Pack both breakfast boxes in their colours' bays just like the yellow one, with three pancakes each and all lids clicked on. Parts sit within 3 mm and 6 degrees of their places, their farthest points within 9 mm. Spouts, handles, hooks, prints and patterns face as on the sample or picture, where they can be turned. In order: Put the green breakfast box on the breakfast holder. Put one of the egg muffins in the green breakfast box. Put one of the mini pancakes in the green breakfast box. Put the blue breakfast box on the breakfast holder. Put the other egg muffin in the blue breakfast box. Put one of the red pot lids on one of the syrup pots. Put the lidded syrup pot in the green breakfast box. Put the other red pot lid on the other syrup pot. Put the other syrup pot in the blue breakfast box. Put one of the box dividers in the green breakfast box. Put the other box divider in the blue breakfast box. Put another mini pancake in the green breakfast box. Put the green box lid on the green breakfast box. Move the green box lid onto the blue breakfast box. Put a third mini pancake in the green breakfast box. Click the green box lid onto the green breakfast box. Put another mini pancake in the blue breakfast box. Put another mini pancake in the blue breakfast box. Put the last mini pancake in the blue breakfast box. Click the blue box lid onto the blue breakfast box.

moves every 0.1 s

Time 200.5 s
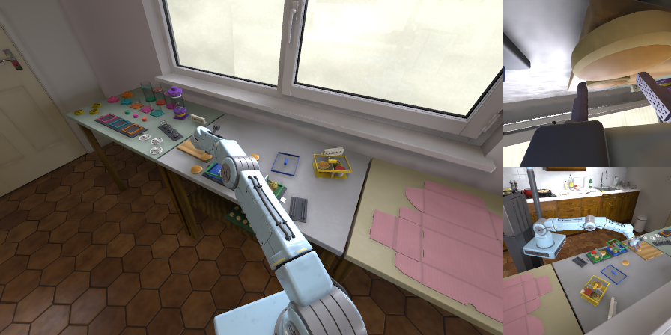C542 R457660468509576564401499515065e494607367 E482542

R500500500500500500488
hold
hold
hold
hold
hold
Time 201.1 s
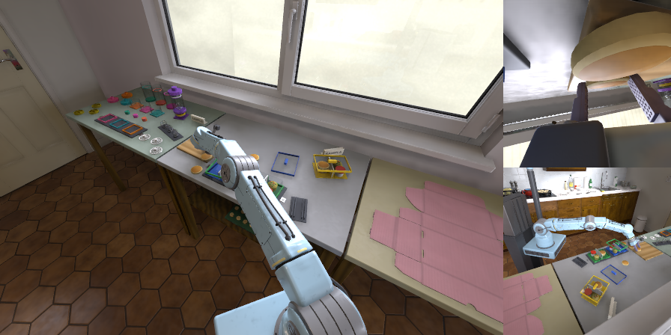C542 R457660468509576564401499515054e494607367 E482542

R500490499
R501479496
R505467490500503500500
R510463485500508500500
R514467480500516500500e502463490
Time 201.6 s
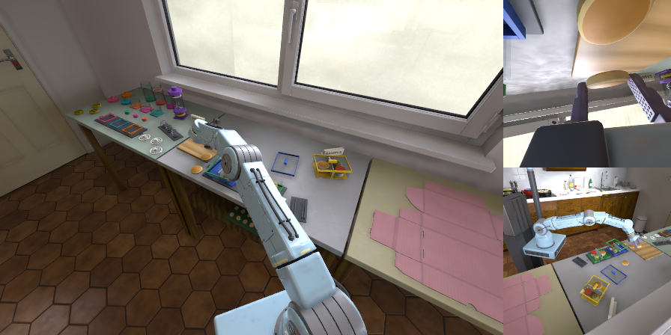C542 R459648464513576563402499520054e496594365 E482542

R517477477500523500500e497473489
R519484475500525500500
R521488472500525500500
R523493470500526500500
R523497470499527500500
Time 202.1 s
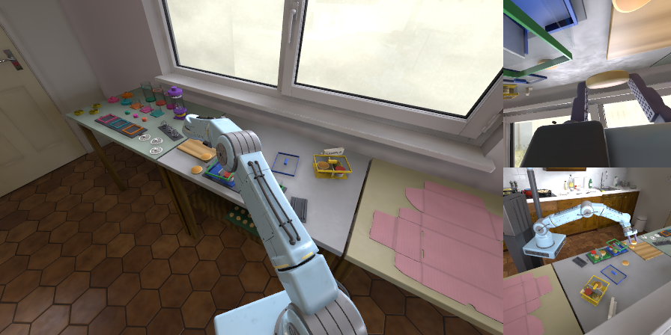C542 R470640450538576552420499560054e495580359 E482542

R523499470499527500500
R522500470500526499500
R523500469500526499500
R522501468499526500500
R522501468499526500500
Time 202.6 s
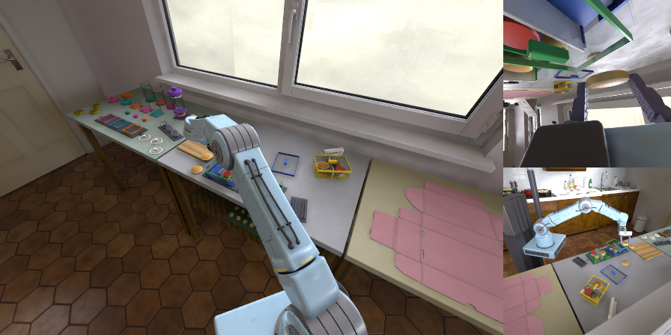C542 R482639434558577528458499591054e494574355 E482542

R521501469500525500500
R521501469500526500500e508491499
R521501469499526500500
R521502469499526500500
R520501468500526500500
